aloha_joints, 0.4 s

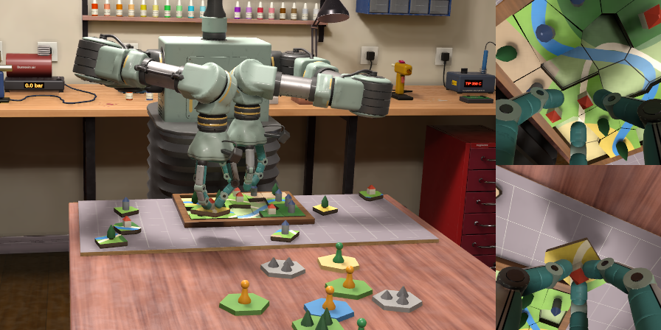R joints 102 19 -104 79 -108 99 -55, 567 -94 835, 0 0 -100, -14 -99 0, 13, tips 0 -16 146, 12 7 145, -12 8 146. L joints 88 17 -84 123 -129 118 65, 359 21 820, 0 0 -100, 100 0 0, 36, tips 0 26 147, 22 -12 146, -22 -13 147. Torso joints 212. Base. Camera 2166 -373 1299, -95 21 -23, 21 98 3
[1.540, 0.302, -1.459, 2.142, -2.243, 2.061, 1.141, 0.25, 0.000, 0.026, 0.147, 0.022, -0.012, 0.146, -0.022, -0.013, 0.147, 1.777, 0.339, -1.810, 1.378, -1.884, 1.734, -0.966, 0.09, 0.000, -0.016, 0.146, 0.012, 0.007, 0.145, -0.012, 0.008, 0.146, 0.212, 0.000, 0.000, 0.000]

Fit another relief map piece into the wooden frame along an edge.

[1.542, 0.563, -1.439, 2.338, -2.214, 2.062, 1.107, 0.25, 0.000, 0.026, 0.147, 0.023, -0.012, 0.146, -0.022, -0.013, 0.147, 1.718, 0.425, -1.647, 1.758, -2.037, 1.855, 0.130, 0.00, 0.000, -0.007, 0.142, 0.002, 0.002, 0.140, -0.001, -0.001, 0.139, 0.215, 0.000, 0.000, 0.000]
